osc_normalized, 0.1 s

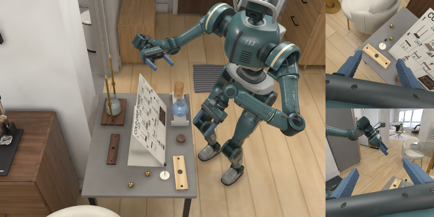R 480 -144 420, 2 100 -8, 98 0 21, 95. L 529 200 327, 64 -5 -77, -9 -100 0, 74. Base. Camera 1233 812 1450, -42 -53 -74, -80 61 2

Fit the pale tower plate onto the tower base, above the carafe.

[0.026, 0.066, -0.066, -0.048, 0.027, -0.046, -0.38, 0.000, 0.000, 0.000, 0.000, 0.000, 0.000, -0.34, 0.000, 0.000, 0.000]
